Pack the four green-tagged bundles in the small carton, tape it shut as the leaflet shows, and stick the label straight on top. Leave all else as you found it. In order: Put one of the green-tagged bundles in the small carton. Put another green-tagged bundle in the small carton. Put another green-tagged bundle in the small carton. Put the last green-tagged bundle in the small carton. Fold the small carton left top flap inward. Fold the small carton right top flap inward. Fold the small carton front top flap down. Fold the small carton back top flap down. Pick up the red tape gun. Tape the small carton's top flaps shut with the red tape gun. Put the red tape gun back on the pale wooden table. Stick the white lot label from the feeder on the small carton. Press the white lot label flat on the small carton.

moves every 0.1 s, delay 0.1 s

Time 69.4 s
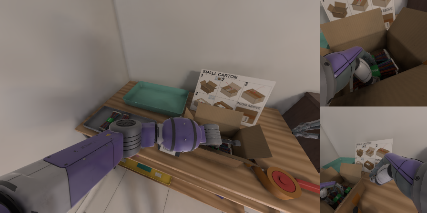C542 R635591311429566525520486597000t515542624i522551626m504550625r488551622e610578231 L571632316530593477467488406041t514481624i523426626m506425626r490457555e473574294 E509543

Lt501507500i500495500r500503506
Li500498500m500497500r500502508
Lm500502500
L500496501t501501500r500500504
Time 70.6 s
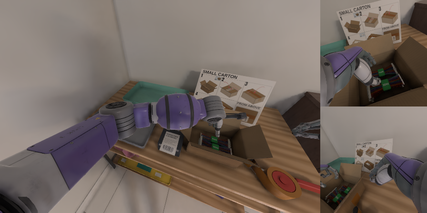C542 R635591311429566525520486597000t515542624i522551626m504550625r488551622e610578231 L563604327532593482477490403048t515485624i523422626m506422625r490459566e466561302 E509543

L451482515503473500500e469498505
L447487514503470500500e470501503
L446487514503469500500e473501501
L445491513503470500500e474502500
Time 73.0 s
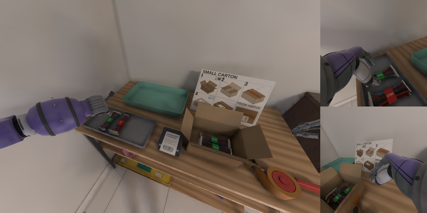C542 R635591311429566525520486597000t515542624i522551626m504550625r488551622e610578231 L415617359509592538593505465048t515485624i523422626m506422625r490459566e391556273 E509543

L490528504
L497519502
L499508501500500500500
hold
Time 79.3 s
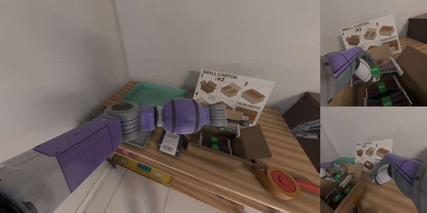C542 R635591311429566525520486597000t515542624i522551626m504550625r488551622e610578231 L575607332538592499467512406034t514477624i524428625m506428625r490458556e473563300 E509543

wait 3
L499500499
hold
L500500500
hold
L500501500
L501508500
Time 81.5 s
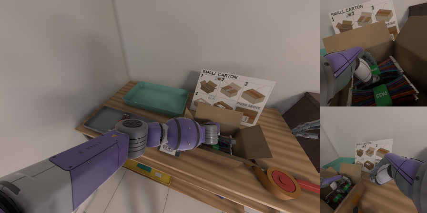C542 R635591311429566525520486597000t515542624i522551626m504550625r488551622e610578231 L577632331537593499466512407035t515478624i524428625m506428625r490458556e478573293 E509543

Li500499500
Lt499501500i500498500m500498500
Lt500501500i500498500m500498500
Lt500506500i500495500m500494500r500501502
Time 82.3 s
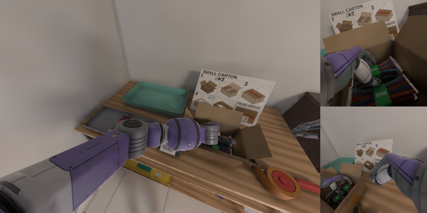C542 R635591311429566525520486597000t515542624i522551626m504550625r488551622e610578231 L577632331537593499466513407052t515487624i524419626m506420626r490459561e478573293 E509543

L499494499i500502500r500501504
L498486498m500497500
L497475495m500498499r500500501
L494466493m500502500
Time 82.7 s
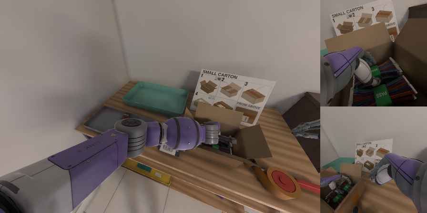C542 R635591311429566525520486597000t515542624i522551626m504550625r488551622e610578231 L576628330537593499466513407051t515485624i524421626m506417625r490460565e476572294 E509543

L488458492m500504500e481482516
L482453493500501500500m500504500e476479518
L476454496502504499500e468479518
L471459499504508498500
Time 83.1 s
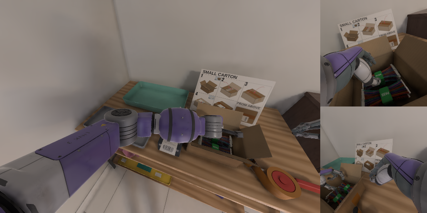C542 R635591311429566525520486597000t515542624i522551626m504550625r488551622e610578231 L570610327538593500465514407049t515485624i524421626m506421625r490460566e466564301 E509543

L465465504508513497500m500501500
L460470508511517496500
L459475509511519495500e441482504
L462477509511518495500e446479501
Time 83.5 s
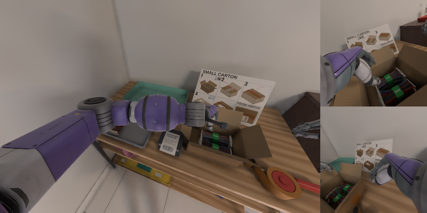C542 R635591311429566525520486597000t515542624i522551626m504550625r488551622e610578231 L556596329542591504450527418048t515485624i524421626m506422625r490460566e444558304 E509543

L470483507509515496500
L481490504505510498500
L492495502502505499500
hold
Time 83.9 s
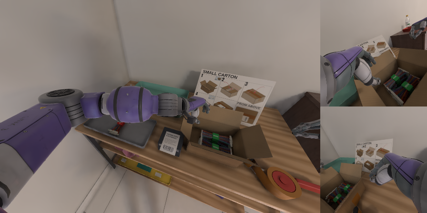C542 R635591311429566525520486597000t515542624i522551626m504550625r488551622e610578231 L545589331547588506437538432048t515485624i524421626m506422625r490460566e432552304 E509543

L500500501
hold
L500500500
Le500515495
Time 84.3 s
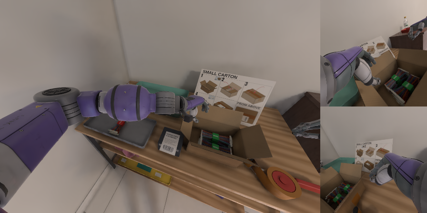C542 R635591311429566525520486597000t515542624i522551626m504550625r488551622e610578231 L545589331547588505437538433048t515485624i524421626m506422625r490460566e432552304 E509543

Le500530490
Le502536487
Le505537486
Le507537484
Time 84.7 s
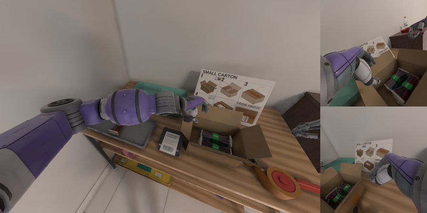C542 R635591311429566525520486597000t515542624i522551626m504550625r488551622e610578231 L545589331547588505437538433048t515485624i524421626m506422625r490460566e433565299 E509543

Le510537482
Le513536480
Le517536479
Le520535477
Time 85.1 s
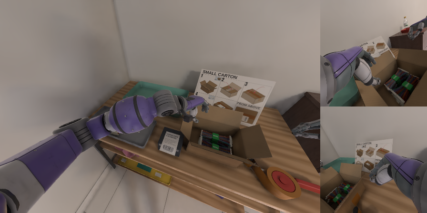C542 R635591311429566525520486597000t515542624i522551626m504550625r488551622e610578231 L545589331547588505437538433048t515485624i524421626m506422625r490460566e438580291 E509543

Le519527480
L500500500
hold
hold
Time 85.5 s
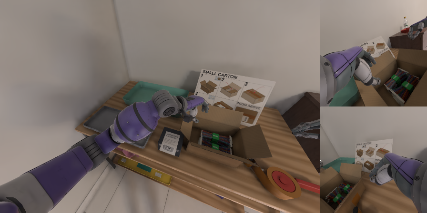C542 R635591311429566525520486597000t515542624i522551626m504550625r488551622e610578231 L545589332547588505437538433048t515485624i524421626m506422625r490460566e443587286 E509543

hold
R496504503498500501500 L494501500505507498500t500503500i500497500m500496500
R491510507497500503500 L488502500510515496500t500509500i500491500m500491500
R483518513494499505500 L482503501513520494500t500514500i500486500m500486500
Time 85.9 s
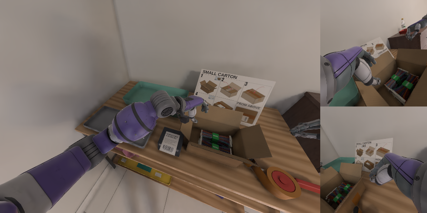C542 R634593313428566523521488597000t515542624i522551626m504550625r488551622e609579232 L543590331550586506431544442055t515488624i524418626m506418625r490460566e438586286 E509543

R477524518492499507500 L481502501514522493500t500517500i500483500m500483500
R478525517493500506500 L480502502514522494500t500518499i500483499m500483500e470483504
R481526513495500504500 L479502503515522494500i500489499
R485523508 L481503503515522493500
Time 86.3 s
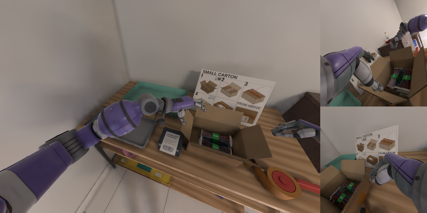C542 R625603318423561516520499598000t515542624i522551626m504550625r488551622e606581236 L535591332559581507423558476096t515509624i524397625m506398625r490460566e425580287 E509543

R486521505 L482504502514522493500
R490517503 L488506500511519494500
R492514503 L495510499509514496500
R496508502 L502516498506509498500
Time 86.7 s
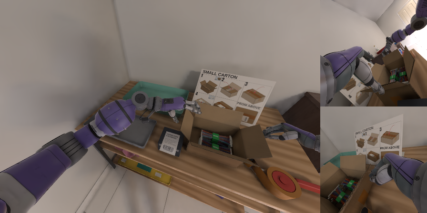C542 R620610320423561516520500598000t515542624i522551626m504550625r488551622e603585236 L530593332567574504426566508096t515510623i524396625m506397625r490460566e427583285 E509543

L508520496503504499500
L510519496
L509517496
L506510498
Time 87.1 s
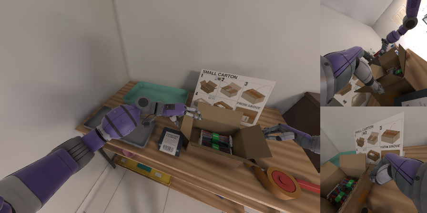C542 R620611320423561516520500598000t515542624i522551626m504550625r488551622e602585236 L533600330568574503427567512096t515510623i524396625m506397625r490460566e432587283 E509543

hold
hold
hold
E491502
E468508
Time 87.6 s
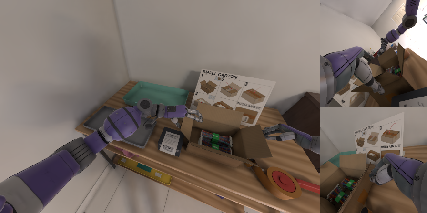C542 R619611321423561516520500598000t515542624i522551626m504550625r488551622e602585237 L533601330568574504426567512096t515510623i524396625m506397625r490460566e432587283 E509543

E435516
E408522
E398525
E409522
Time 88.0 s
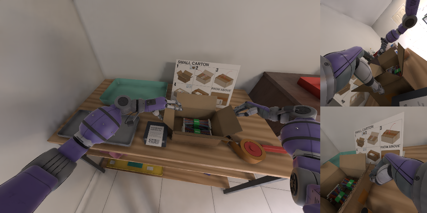C547 R584610354422561491488500599000t515542624i522551626m504550625r488551622e595584269 L500600336563574524426567488096t515510623i524396625m506397625r490460566e419586260 E490547

E438515
hold
hold
L500500500500501500500
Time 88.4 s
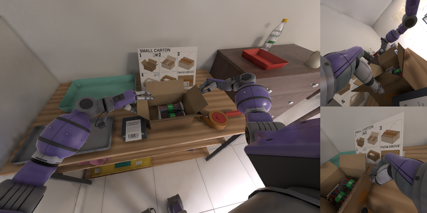C550 R556608370425561474468500595000t515542624i522551626m504550625r488551622e584583288 L477599334557574537431567473096t515510623i524396625m506397625r490460566e414585242 E478550

hold
hold
hold
R497497499500500499500 L504497500
R492493498500500498500 L509495501
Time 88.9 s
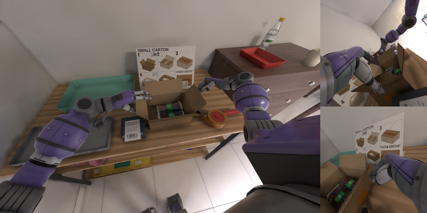C550 R556608370425561474467500594000t515542624i522551626m504550625r488551622e584583288 L477599334557574537431567473096t515510623i524396625m506397625r490460566e414584242 E478550

R487489496501501498500 L514492501
R485487496501501498500 L516491502
R483486496501500498500 L518490502
R480486496 L519490503e502496508
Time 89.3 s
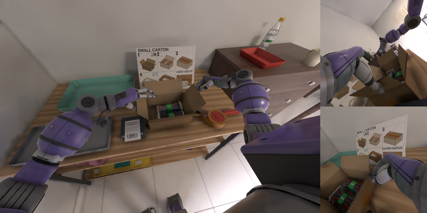C550 R550604368427564476468500595000t515542624i522551626m504550625r488551622e584585285 L483595335557574537430567473096t515511623i524396625m506397625r490460566e415584245 E478550

R477488496i499497499 L521492503t501499501e504495510
R476492496500500500500 L522494504500500500500t501497501
R474497495500500499500 L524498504500500502500t501494502
R473502495501500497500 L524502505499500503500t501493502
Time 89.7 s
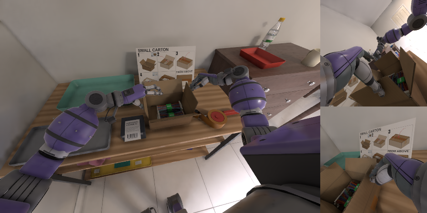C550 R541600367428565476468500595000t514541624i521551626m504550625r488551622e582588284 L491593337556574536430566473096t514514622i524396625m506397625r490460566e418582249 E478550

R473505495502500496500i500497499 L524505505499500504500t501493502
R474507495502500495500 L523508505498500504500t501493502
R477509495502500494500 L522511504498500504500t501492503
R480512496501499494500t501503499i500498499 L520514504499500503500t502490504
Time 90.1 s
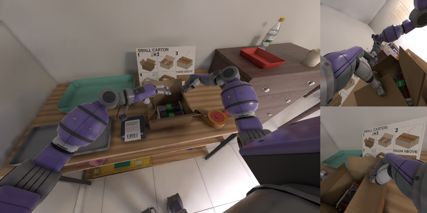C550 R531602365433571478468500595000t514541624i521550625m504550625r488551622e579590282 L501595339551579534426561472096t514514622i524396625m506397625r490460566e422581255 E478550

R485514497501499495500 L517517503499499504500
R488514498501500496500 L516519503498500505500t502490503
R490515497501500497500 L514520503497500509500
R491516497 L513521504495500513500
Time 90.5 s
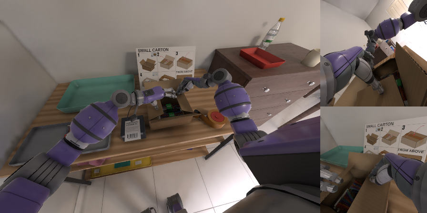C550 R525607364438576479468500595000t515541624i521551625m504550625r488549621e577592281 L507602340546583532422555470096t514508624i524396625m506397625r490460566e427580259 E478550

R493515498500500499500 L511519504493500517500e508480522
R495512499 L510518503493500521500t502498500
R497508499 L510517501495499524500t502500500
L510516498497499524500t502501500
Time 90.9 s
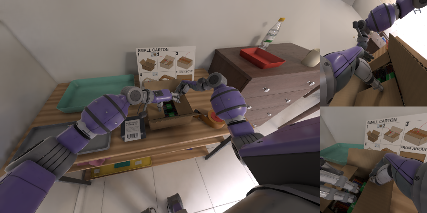C550 R523611363439577480468500595000t515541624i521551625m504550625r488548620e576593280 L511610341521595524410528466093t515505625i524396625m506397625r490460566e432571269 E478550

R500501500 L509513497499499522500t502502500
R501496502499500500500 L507510497501498518500t503503500
R504483506498499500500 L503505498501499510500t503503499
R507470510497499499500
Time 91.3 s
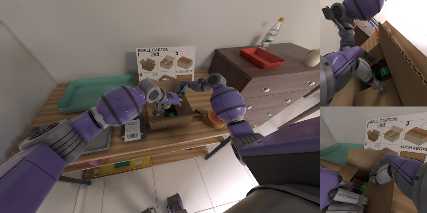C550 R523610363440577479468501595000t515541624i521551625m504550625r488550621e576592282 L513615340492597523407501464096t514507624i523396625m506397625r490460566e438566274 E478550

R508464515497499499500 Lt503503499
R506467519497499499500
R500474530496499499500
R491481540494499500500 Lt502502500i501501500
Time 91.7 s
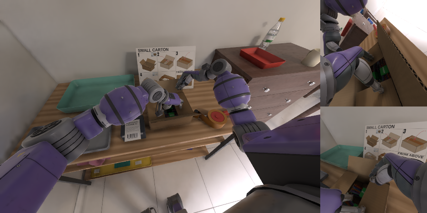C550 R525596370441577475466505594000t515541624i521551625m504550625r488551622e576583294 L513615340491597523407500464096t515509624i523396625m506397625r490460566e438566274 E478550

R483487548494499500500
R478491549495499500500
R481496537497500500500 Li501501501
R486503524
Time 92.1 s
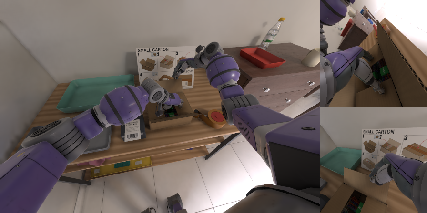C550 R518591389441574466464513592000t515541624i521551625m504550625r488551622e562566312 L513614340491597523407500464096t516510624i523396624m506397625r490460566e438566274 E478550

R491517513500501499500 Li501502501
R493529508
R495532504 Lt501501499
R497526502
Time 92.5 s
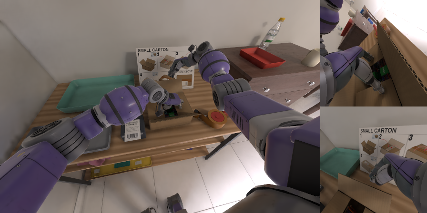C550 R514599394441574466465514592000t515541624i521551625m504550625r488551622e556563314 L513614340491597523407500464096t516510624i523396625m506397625r490460566e438566274 E478550

R500512495
R502499487
R504491478 Lt501500500
R505489471 Lt501499500
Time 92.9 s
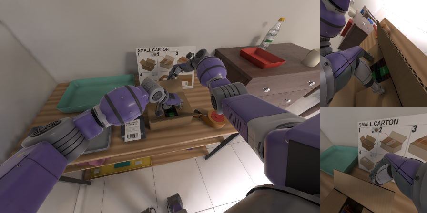C550 R514602391441574467465514593000t515542623i521551626m504550625r488551622e560571310 L513614340491597523407500464096t516511623i524396625m506397625r490460566e438566274 E478550

R505492466500500501500 Lt501497500
R506495464i500497499 Lt501495501
R506497465501499501500t500501499 Lt502495501
R506498467502499501500
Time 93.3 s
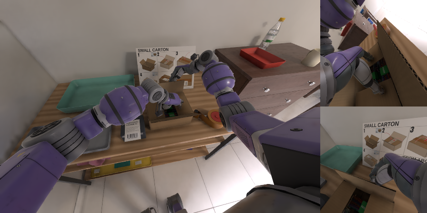C550 R517599377441574468466513593000t515542623i522552626m504550625r488551622e570581299 L513615340491597523407500464096t516510623i524396625m506397625r490460566e438566274 E478550

R505502471503499502500 Lt501495501
R505506475503500502500
R504511480503500502500
R503515482503499502500t502509497i499492497m501496499r500498499
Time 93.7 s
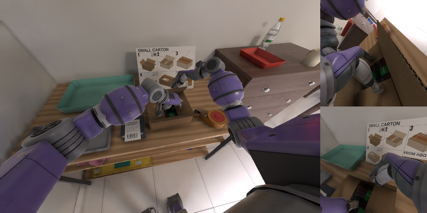C550 R519600366440575472465507593000t514543622i522552626m504550625r488552622e576588288 L513615340491597523407500464096t516508623i524396625m506397625r490460566e438566274 E478550

R501520485502499501500t501504499i499495498m500498499r500498499
R501521488502500501500 Lt500497501i500502501
R501519491502500501500t501505499
R500516493502500501500t501506498i499495498
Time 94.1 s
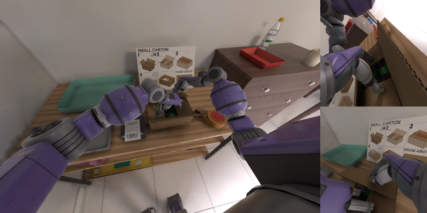C550 R520606361438575476465501594000t514542623i522551625m504549624r487552622e577592281 L513615340491597523407500464096t516508623i524396625m506397625r490460566e438566274 E478550

R500511496t502508498i499494498
R500507498499500501500t502508497m501498499
Rt502506498
Rt501501500i500497499m501500500r500499500 Lt500498500
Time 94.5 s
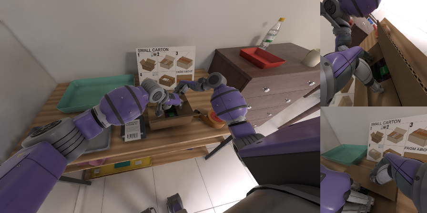C550 R520608360437575477465499594000t514543623i521551626m504549625r488552622e577593279 L513615340491597523407500464096t515508623i524396625m506397625r490460566e438566274 E478550

Rt501500500
Li500503501
hold
Rt500502499m499499500 L499497499499500500500
R499503500 L496482496497501499500t500498501
L493468492495502498500t501499501
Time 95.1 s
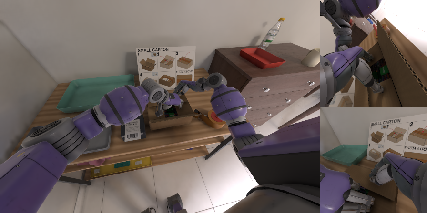C550 R520608360437574477465499594000t515542623i522551626m504550625r488552622e577593279 L513613339491597522407499464095t515507623i524397625m506397625r490460566e437565274 E478550

L492457487493502497500t500503501i500499500
L493459478492503497500
L494469465493503497500t500503500i500498499e478490496
L495480453494503498500e474496491
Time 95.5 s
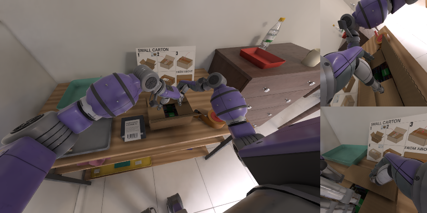C550 R520608360437574477465499594000t514542623i522551626m504549625r488552621e577593279 L510597331495599513405500468096t515509624i524398626m506397625r490460566e430559274 E478550

L496488444494502498500
L497492446494502498500
L497499460
L498509477
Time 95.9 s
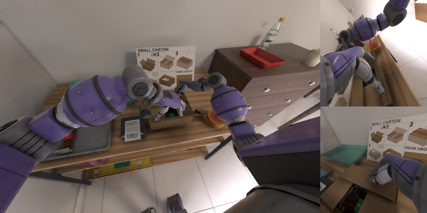C550 R520608360437574477465499594000t514542623i522551626m504549625r488551621e577593279 L509593310499600506405501470096t515510624i524401626m506397625r490460566e421561269 E478550

L499523486
L499531492
L498531496
L497522500
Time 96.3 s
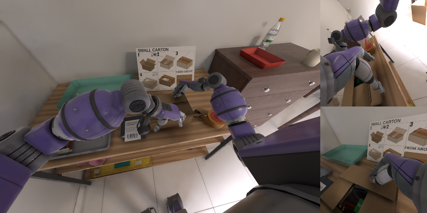C550 R520608360437574477465499594000t514542623i522551626m504549625r488551621e577593279 L508602305498600506405500470096t515510624i524401626m506397625r490460566e420567265 E478550

L497508507
Ri499497499 L497497514
Rt501503500 L497490522501500500500
L496489526502500501500
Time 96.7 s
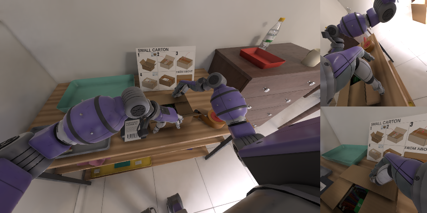C550 R520608360437574477465499594000t514542623i522551626m504549625r488551621e577593279 L507605308499600505404500471096t515510624i524401626m507397625r490460566e420566265 E478550

L495489530503500501500
Rt501502499 L494491531504500501500m499499500
L494494531505500502500
L495497530505499502500m498499500
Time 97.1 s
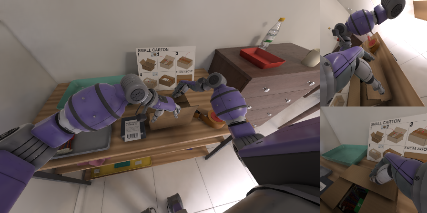C550 R520608360437574477465499594000t514542624i521551626m504550625r488551621e577593279 L505601320497599510404500471096t515510624i524401626m508397625r490460566e423562269 E478550

L495501530506499502500
L495507527506499501500m496499500e506497504
L495513524507499502500e505500502
L496518521507499502500e505504501
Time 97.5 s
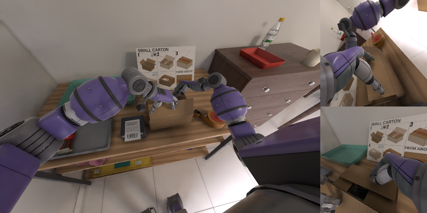C550 R520608360437574477465499594000t514542623i521551626m504550625r488552622e577593280 L503602332495598518404500471096t515510624i524401626m509397625r490460566e426561272 E478550

R500504500 L497522516506499502500m495499500
L497523512505499502500
L497521508505499502500
L498517505
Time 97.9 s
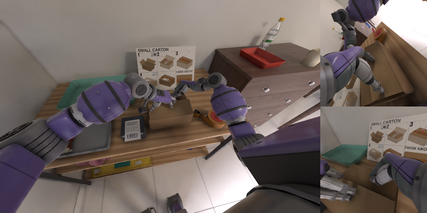C550 R520608360437574477465499594000t514542623i521551626m504550625r488552622e577593279 L502609338493596526404501471096t515510624i524401626m505395625r490460566e427564271 E478550

L499511502502499501500i500495499m499501501
Li500495498m502501500
Li499495498
Li499496499
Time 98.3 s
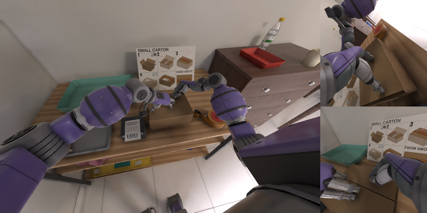C550 R520608360437574477465499594000t514542623i521551626m504550625r488552622e577593279 L501612339493595529404501471096t515510624i524397625m505396625r490460566e427565270 E478550

R500501501t501501500i500499500m500501500r500501500 L500501499t500494500i500505500m501504500
R502494502t500493501i500507501m500509501r499508501 L499494498t500488501i500513501m501510500
R504484503t500483501i501517501m499520502r499514501 L498484496t500487500i500515501m501513500
R507473506t500479501i500521500m500521501r499517501 L495474493499499501500t500488500i500515501m500513500
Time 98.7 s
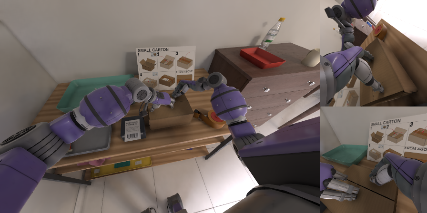C550 R520606360437574476465500593000t514539624i521554627m504554626r487554621e578592280 L501609339492595529404501471084t515501625i523403625m506402625r490460566e426564270 E478550

R512468506500500499500t501485500m501515499r500514500 L493469492498498499500t500494500i500503500m500505500
R522471503501500498500t500490500i499509498r501511499 L490470494497494496500t501477499i500512500m500512500r500500498
R534481499501500497500t500497500e516490500 L485477496495489492500t502461493i499521498m500520497r500500497
R545491495502500494500t500499500m500501500r500503500 L481484499494484488500t503459489i499524497m499522496r500500497
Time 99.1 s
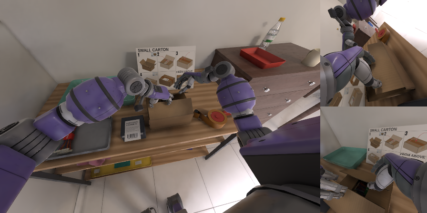C550 R528595361439576477465500594037t515520624i521573626m504573625r487572622e583587283 L498597336494596526406504465053t516484624i523416625m506415625r490460565e421560269 E478550

R553497492503500491500 L477489500493481485500t499515501i501494500m500496501r500500502
R554499490503500490500 L477491501492480483500
R556500490503500490500 L476491501492480483500
R556500491503500490500 L476492501492480483500i500495500e482507480
